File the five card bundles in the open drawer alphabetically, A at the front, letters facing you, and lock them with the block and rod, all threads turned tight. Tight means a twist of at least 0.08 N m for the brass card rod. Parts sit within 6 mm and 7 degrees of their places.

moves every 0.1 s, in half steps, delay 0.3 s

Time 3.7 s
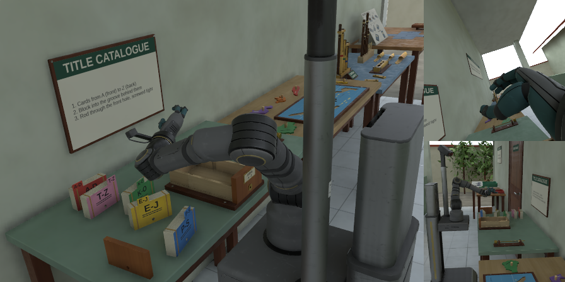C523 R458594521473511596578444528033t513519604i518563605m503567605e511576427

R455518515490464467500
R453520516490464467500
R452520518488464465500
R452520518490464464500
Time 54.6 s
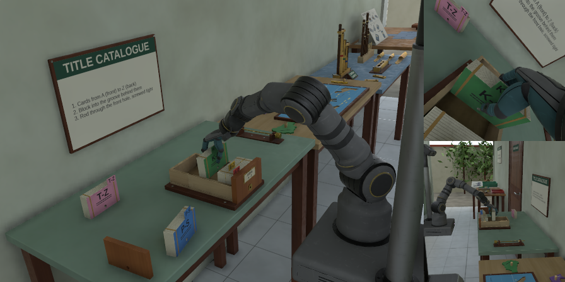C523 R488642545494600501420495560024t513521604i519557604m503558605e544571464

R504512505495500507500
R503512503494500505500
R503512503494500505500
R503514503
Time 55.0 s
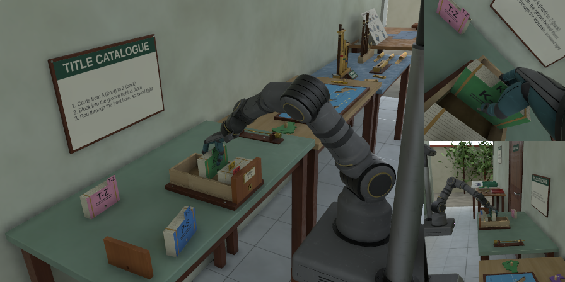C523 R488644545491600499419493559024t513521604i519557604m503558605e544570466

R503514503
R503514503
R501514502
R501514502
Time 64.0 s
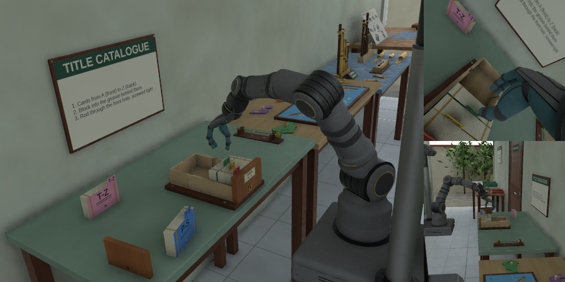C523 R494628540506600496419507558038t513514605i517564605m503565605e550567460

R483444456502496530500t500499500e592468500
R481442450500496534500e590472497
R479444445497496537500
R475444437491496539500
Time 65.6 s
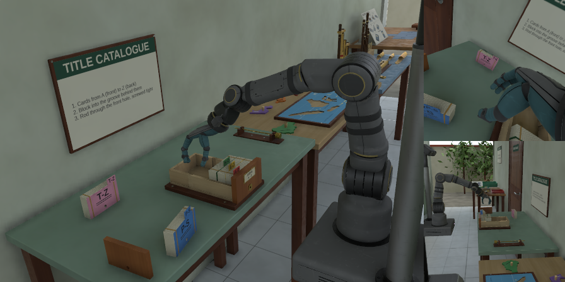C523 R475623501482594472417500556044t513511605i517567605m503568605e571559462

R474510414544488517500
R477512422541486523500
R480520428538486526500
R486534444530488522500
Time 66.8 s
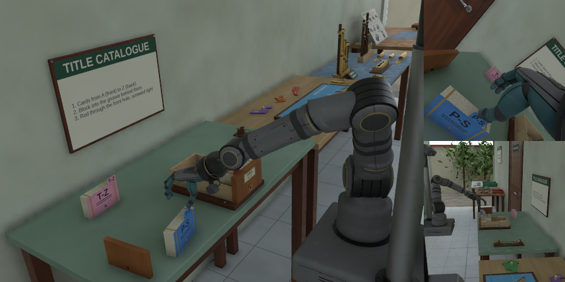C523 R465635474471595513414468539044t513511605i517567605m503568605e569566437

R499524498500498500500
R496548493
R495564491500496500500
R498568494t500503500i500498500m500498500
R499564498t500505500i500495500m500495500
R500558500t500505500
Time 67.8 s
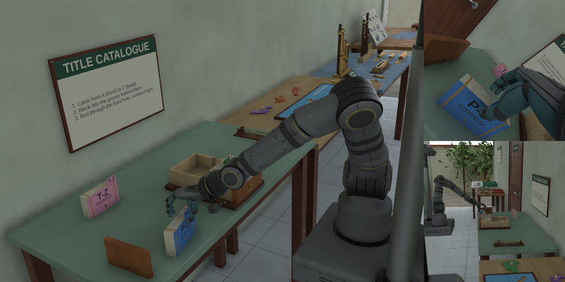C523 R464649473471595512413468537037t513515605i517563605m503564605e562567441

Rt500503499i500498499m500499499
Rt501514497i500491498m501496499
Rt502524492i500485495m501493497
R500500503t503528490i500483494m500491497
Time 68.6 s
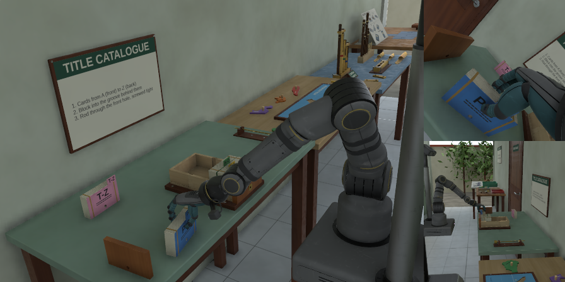C523 R464652473471595512413468537026t513520604i518558605m504559605e560567441

R501440504
R503404513
R507380526500502500500
R512374548500504497500
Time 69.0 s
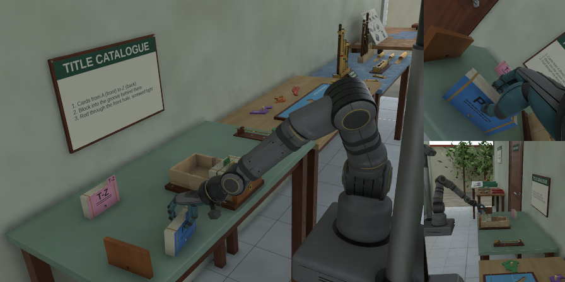C523 R464651473471595512413468537025t513520604i518558605m503558605e561567441

R518380569500508494500
R523404597501510492500
R528428618501512492500
R531456634502514490500
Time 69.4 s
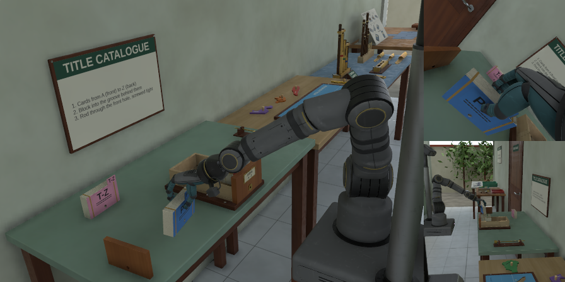C523 R465635476471595513413469538025t513520604i518557605m503558605e569565439

R534478640501514489500
R533492643500514487500e472486559
R532500644497514484500
R532506641494514481500
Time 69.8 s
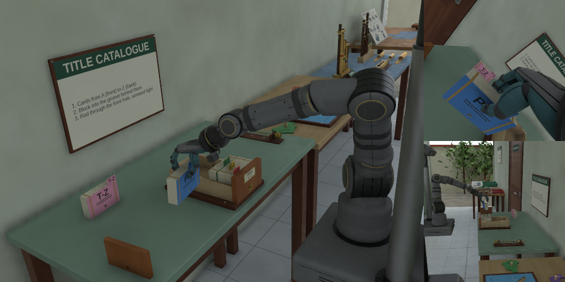C523 R469623492476596514414472543025t513520604i518557605m503558605e571563443

R531510640493512477500
R529512631490512477500
R526514623489510475500
R524516617486510475500
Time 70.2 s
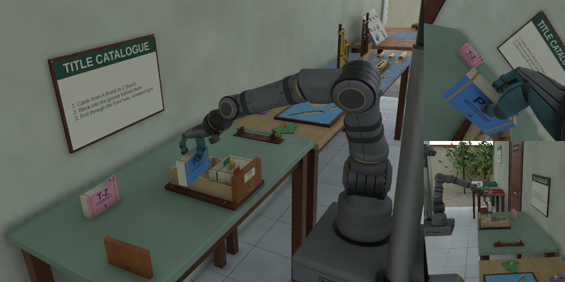C523 R474622514486598515415480549025t513520604i518557605m503558605e566561453

R523518612485508473500
R521520601486508475500
R519520587487506479500
R516514558491504487500
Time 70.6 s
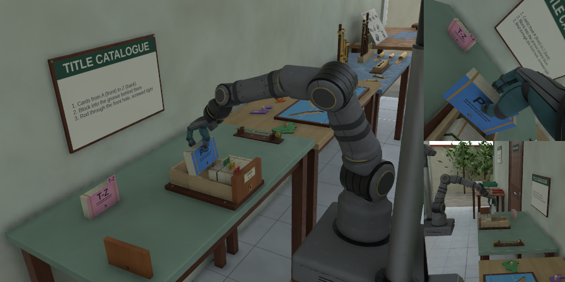C523 R479624533500599510417494555025t513520604i518557605m503558605e556563462

hold
R505502515
hold
hold
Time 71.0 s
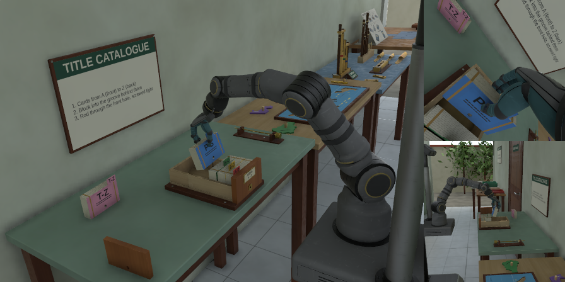C523 R482627547512599503419508558025t513520604i518557605m503558605e545570470

R501498502
hold
R501498502499500498500
R503502497503500500500
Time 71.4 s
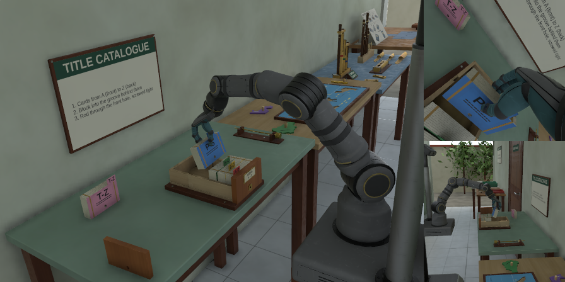C523 R482628548513599502419510558025t513520604i518557605m503558605e544571471

R506512492507500502500
R509522489511498504500
R506526489
R503524492507498502500
R499520493503500500500
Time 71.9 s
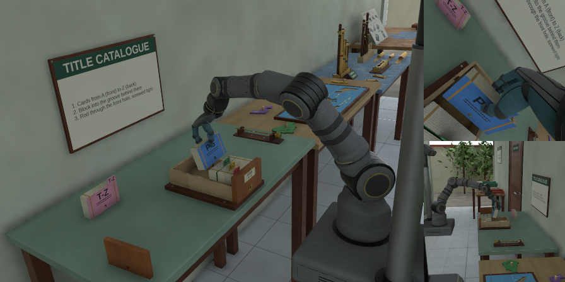C523 R483629548513599503419509558025t513520604i518557605m503558605e544570470

R499516493
R499514496
R502516496
R503518497
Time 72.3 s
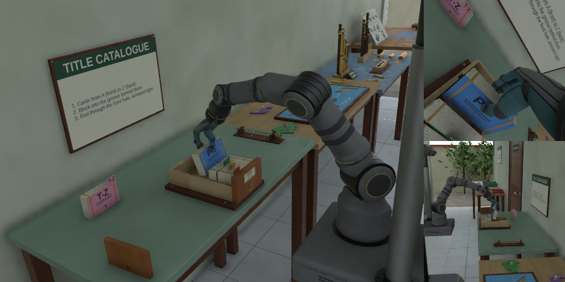C523 R483633546512599507418505558025t513520604i518557605m503558605e546569468

R504522502497500503500
R508528506492500507500
R511536509488500508500
R514542507487500509500
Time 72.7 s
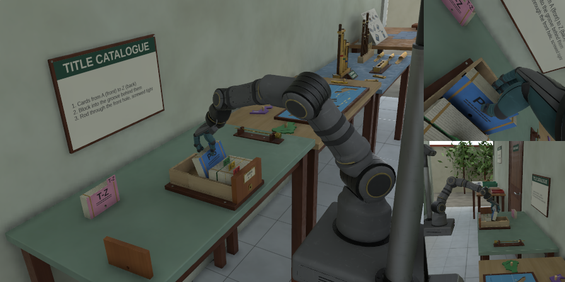C523 R483636546512599507419506558025t513520604i518557605m503558605e545569468

R515540505489500509500e496504514
R517532498e497502503
R515520495497500503500e498502494
R512510495
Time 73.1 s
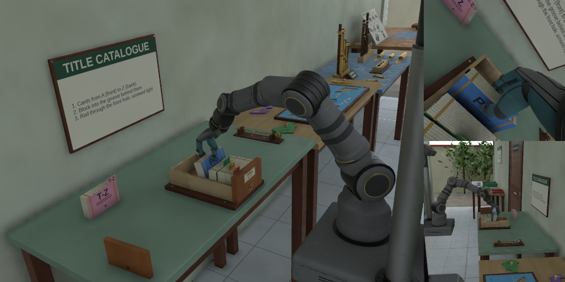C523 R485641547508600502418506557025t513520604i518557605m503558605e545569471

hold
hold
hold
hold
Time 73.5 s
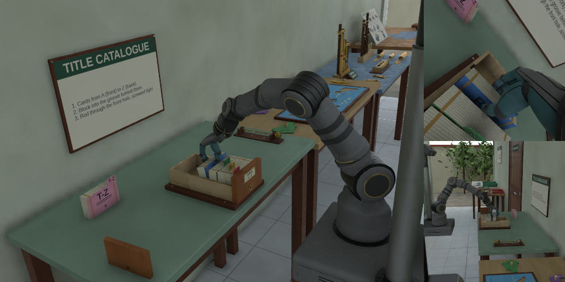C523 R486645546506600500418505557025t513520604i518557605m503558605e545570471

R498500501t501516496i499490498m500495498
Rt500501500i500499500m500499500
R497498503t500499500i500501500m500501500
R495498504499500498500t500499500i500502500m500502500
R495496504493500492500t500499500i500502500m500502500
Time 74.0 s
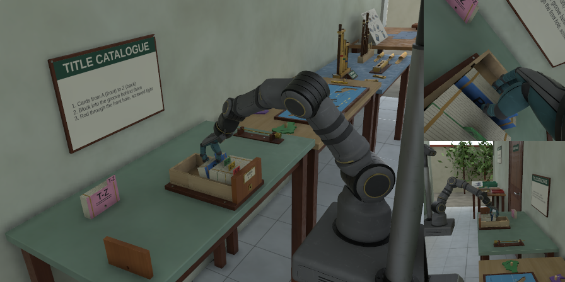C523 R487645546506600500418505557026t513520604i518558605m503558605e545570471

R495492504487502485500t500498500i500502500m500503500
R494488505479502476500t500494500i500505500m500505500
R495486504473502468500t500496500m500504500
R497486503470502465500i500503500
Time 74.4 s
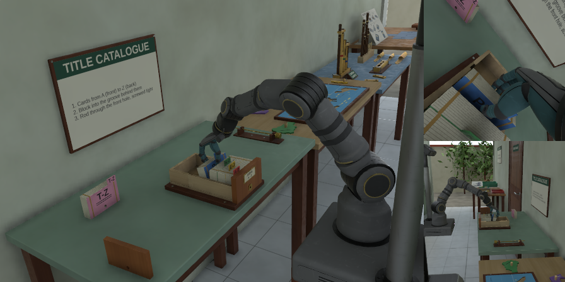C523 R486645546508600498418508557030t513518605i518560605m503561605e544570471

R501488502471502464500
R507490496477502470500e465544530
R515492490482502479500t500501500e478528514
R521494485
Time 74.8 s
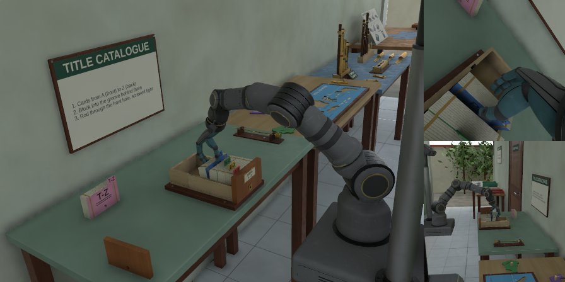C523 R486643546524596484422528555039t513513605i518565605m503565605e538576474

R524494485
R513480491501500502500
R502466499507500508500
R495454504513500518500
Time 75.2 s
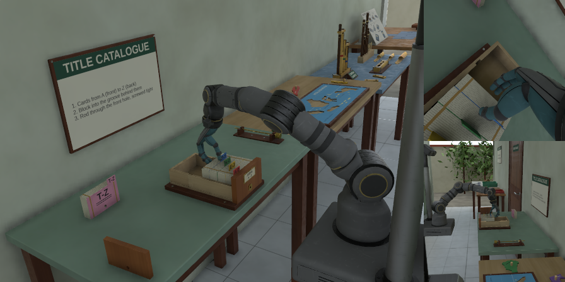C523 R488641544534591475426542553038t513514605i518565605m503565605e533582478

R497450503519500528500
R501448502524500534500
R503450500527500537500
R503458500523500533500
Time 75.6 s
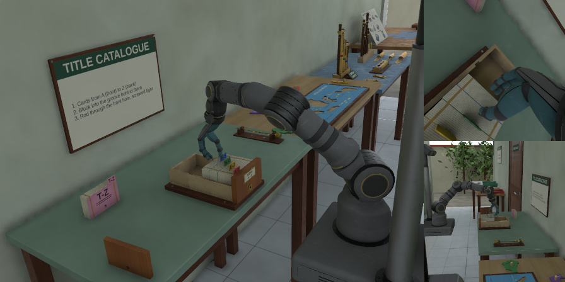C523 R489638544531592478425538554038t513514605i518565605m503565605e535579475

R503468500519500526500
hold
hold
R501496502
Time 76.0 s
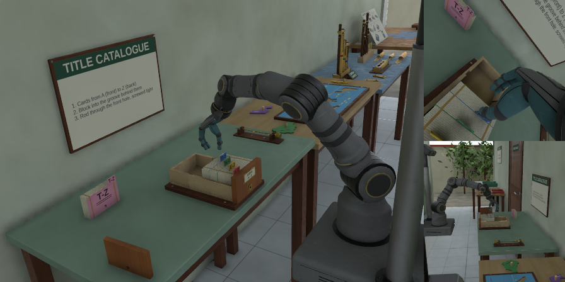C523 R488629544511599492420514558038t513514605i518565605m503565605e544571469

hold
hold
hold
B503503500
B511512501
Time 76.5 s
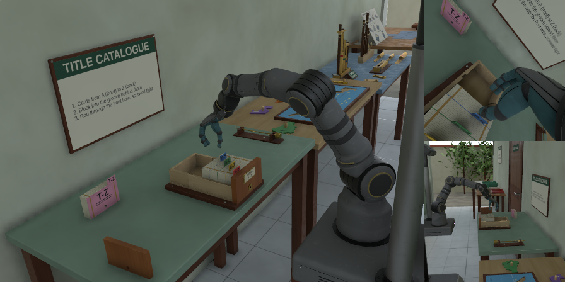C523 R488628544507600496419508558038t513514605i518565605m503565605e547568467

B521524501
R493502498500500500500 B529534502
B533538502
B532535502
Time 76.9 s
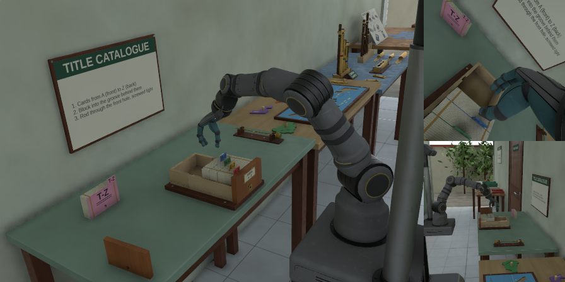C523 R485627544506600496419508558038t513514605i518565605m503565605e545568466

B525528502
B515517501
hold
hold
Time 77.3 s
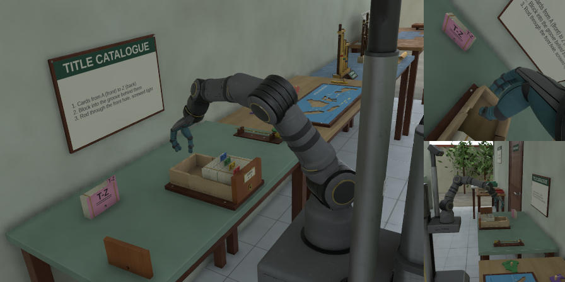C523 R463628538507600496419508558038t513514605i518565605m503565605e526568461

hold
hold
hold
hold
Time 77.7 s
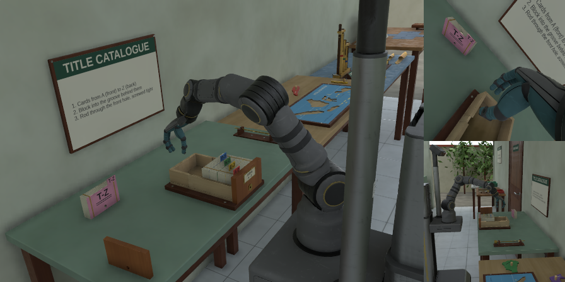C523 R461627537506600496419508558038t513514605i518565605m503565605e520568460

hold
R475500495505500509500t500497500i500503500m500503500
R447502488512498516500
R414504479517496525500
R393506474520496530500
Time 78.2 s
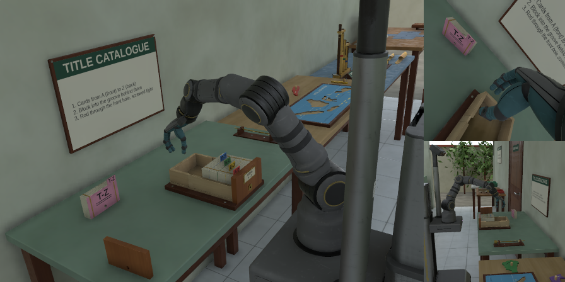C523 R460628537506600496419507558038t513514605i518565605m503565605e520568460

R380508471520496533500
R373510469519496531500
R370512469518496530500
R370516469517496525500
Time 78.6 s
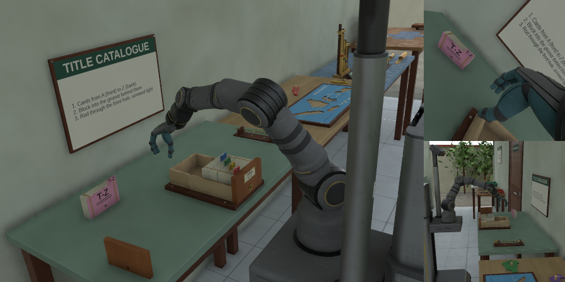C523 R447628534493600505418492556043t513512605i518567605m503568605e519568458

R369518470514498522500
R370522472511498519500
R372524473509498516500
R376528472508498512500
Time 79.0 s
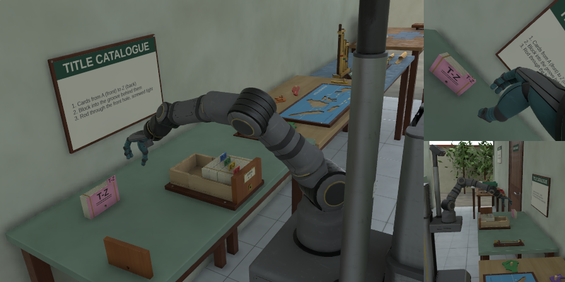C523 R426630530479597514419475553044t513512605i518567605m503568605e513573457

R395526477
R418522481
R447514488
hold
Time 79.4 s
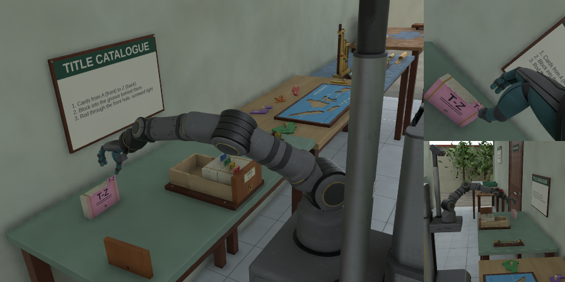C523 R406634526471594518421466551044t513512605i518567605m503568605e503584457

hold
hold
hold
hold
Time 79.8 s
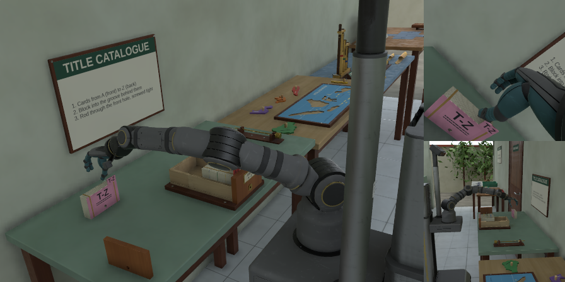C523 R397636524470594519421465550044t513511605i518567605m503568605e497594458

hold
hold
hold
R503498500
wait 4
R501522502
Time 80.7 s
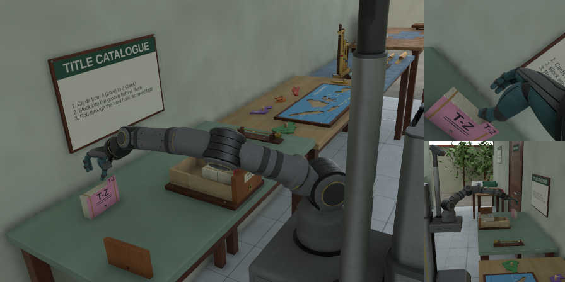C523 R397636523470593519421465550044t513511605i518567605m503568605e497594458

R501546502
R501566502500502500500
R501570502t500503500i500497500m500497500
R501566502t500506500i500495500m500495500
R501556502m500495500e493518504
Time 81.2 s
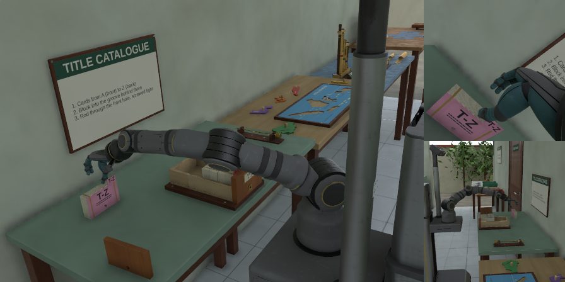C523 R397640523470594519421465550044t513511605i518567605m503568605e496594458

R501536502t500505500i500495500m500495500e494514502
R501518502t500504500i500495500m500495500e497508500
R501506502498500501500t500504500i500495500m500495500e497504500
Rt500499500i500499500m500497500
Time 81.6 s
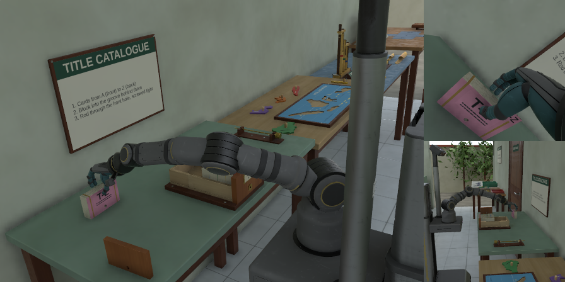C523 R397650523470594519421465551034t513516605i518563605m503563605e495597458

Rt500510498i500494499m500497499
Rt502521494i500488497m500494498
R501500502t503529490i499483495m500491497
Rt503527490
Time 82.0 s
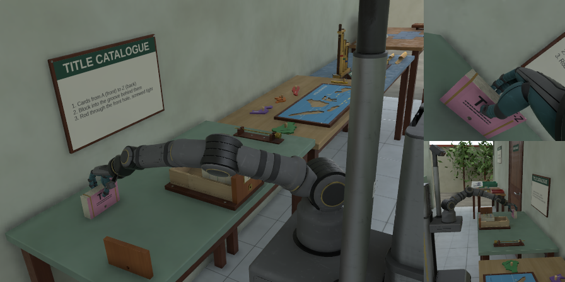C523 R397651523470593519422464551030t513517605i518560605m503560606e495598458

R501494502t503527490i499481494m501489496
R503468503
R507434505
R523402509500500497500
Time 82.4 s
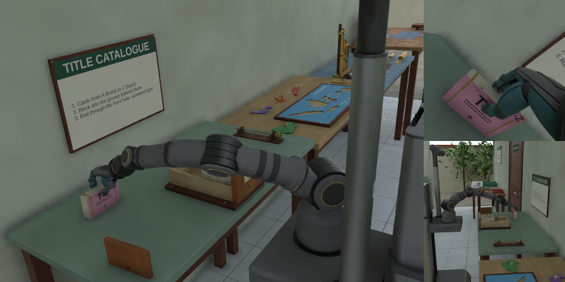C523 R397651523470594519421465551026t513521604i517559605m503560605e495598458

R546382516
R574388528500502494500
R599404539499504493500
R619430546499504490500
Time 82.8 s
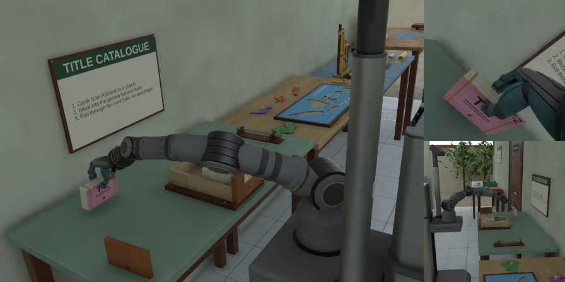C523 R399642524471594519421465551025t513521604i517558605m504559605e496596457

R631452548498504489500
R638472550498502489500
R639486552497502487500
R642496552498502486500
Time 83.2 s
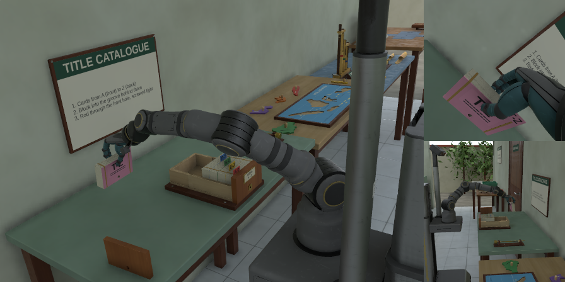C523 R414628529474595519421468552025t513521604i517558605m504558605e503584455

R642500552498504486500
R642500552497504484500
R639502552496504483500
R635504553490504477500
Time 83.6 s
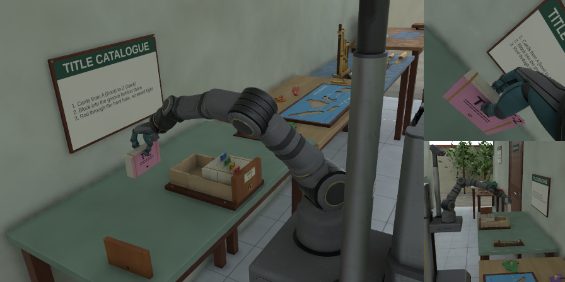C523 R436625537481596519420474553025t513521604i517558605m504558605e513573456

R631504551485504473500
R618506549480504467500
R604506545478504466500
R580506534480504467500
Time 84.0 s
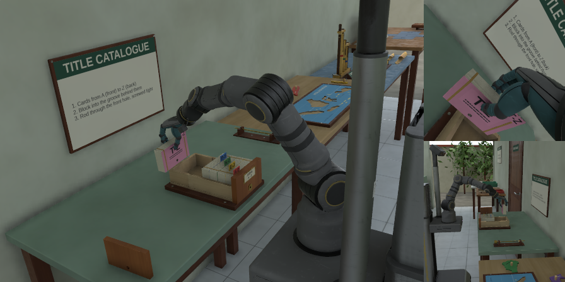C523 R455626544489598517419481555025t513521604i517558605m504558605e522566459

R558506524482504473500
R534504515489504481500
R518502508494502490500
hold
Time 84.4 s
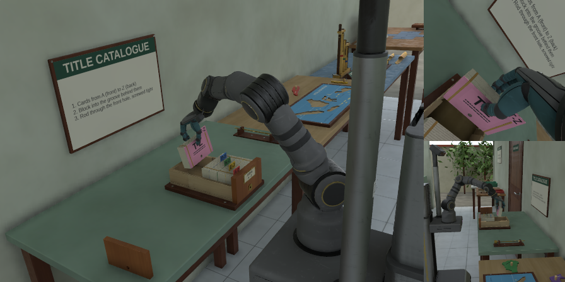C523 R474627551508600505419503558025t513521604i517558605m504558605e521567463

hold
hold
hold
R500510497503498503500
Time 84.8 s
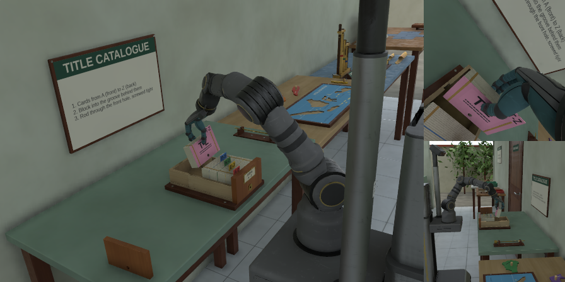C523 R477628552514599501420510559025t513521604i517558605m504558605e518569465

R502522493505496506500
R502528493t501527490
R502526493
R499520493
R498516494
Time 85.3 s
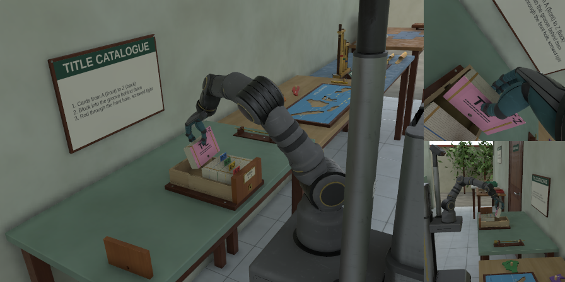C523 R477629552513599503419509558025t513521604i517558605m504558605e519569465

R498514494
R500516497
R502518499498500501500
R503520500497500503500
